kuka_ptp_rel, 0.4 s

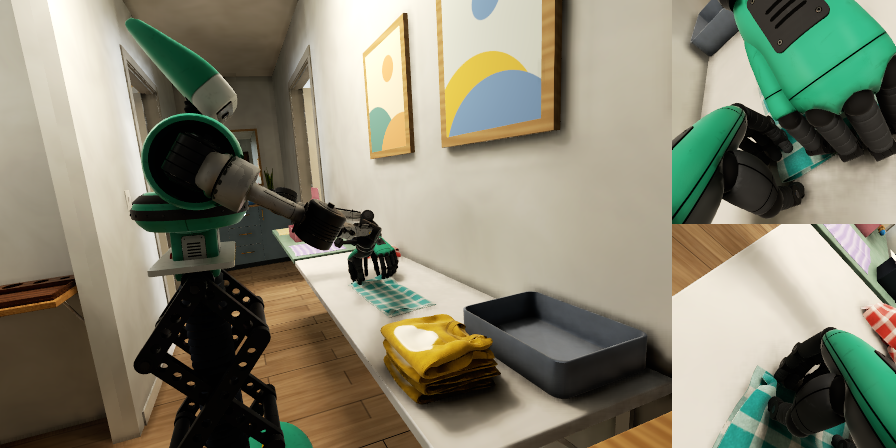R joints 58 6 -78 59 84 -53 -53, 463 114 15, 2 -2 -100, -6 100 -2, 17, tips 15 33 123, 21 65 125, 4 64 125, -12 60 122, -28 62 109. L joints 59 25 -67 47 102 -62 -80, 563 132 18, 1 -2 -100, -10 99 -2, 33, tips 15 -23 125, 21 -71 126, 4 -70 125, -12 -71 121, -27 -73 109. Torso joints 329. Base. Camera 102 -948 408, 27 95 -16, 95 -29 -9

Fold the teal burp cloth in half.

R: PTP_REL {A1 -0.02, A2 -0.02, A3 0.04, A4 -0.13, A5 0.08, A6 -0.01, A7 -0.15}
R: GRIP(19.5)
L: PTP_REL {A1 -1.02, A2 1.82, A3 -0.06, A4 3.91, A5 -0.73, A6 0.81, A7 2.01}
L: GRIP(31.5)
L: SET_thumb({thumb_x -0.3, thumb_y -0.9, thumb_z 0.4})
L: SET_index({index_x -0.1, index_y 1.2, index_z -0.1})
